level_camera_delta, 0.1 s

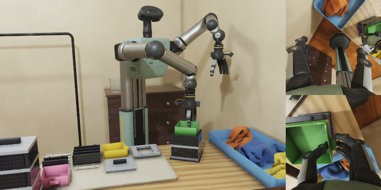R 266 439 1526, -2 100 -3, 35 3 94, 14, tips 0 -17 145, 23 13 147, 0 14 147, -23 14 146. L 477 162 1695, 0 100 0, -72 0 -69, 126, tips 0 76 145, 23 -74 147, 0 -74 147, -23 -74 147. Base. Camera 607, -1 17 99, 100 3 0

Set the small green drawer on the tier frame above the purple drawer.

R500523500500500500487t500519491i500490496m500490496r500492497 L500500500 B500500500
